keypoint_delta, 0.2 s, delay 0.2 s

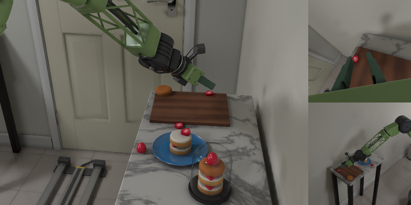R 172 535 1044, 70 61 36, 46 0 -89, 37. Base. Camera 604, 0 50 87, 100 1 0

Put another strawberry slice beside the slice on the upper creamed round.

R512517532501499501501499501 B500500500
